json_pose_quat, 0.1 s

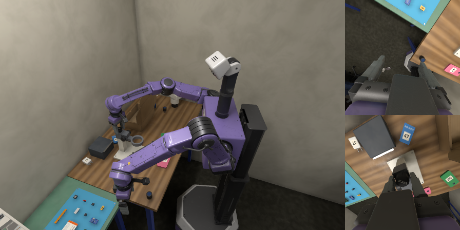R 635 -81 207, 1 -3 -100, -50 -87 2, 43. L 470 380 227, 0 0 -100, 0 -100 0, 94. Base. Camera 262 822 1084, 4 -77 -63, -100 -6 2
{"right": {"position": [0.635, -0.081, 0.207], "rotation": [0.013, 0.966, -0.257, 0.010], "gripper": 0.043}, "left": {"position": [0.470, 0.380, 0.227], "rotation": [0.000, -1.000, 0.000, 0.000], "gripper": 0.094}, "base": [0.000, 0.000, 0.000]}

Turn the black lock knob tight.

{"right": {"rotation": [0.017, 0.998, 0.068, 0.008]}}
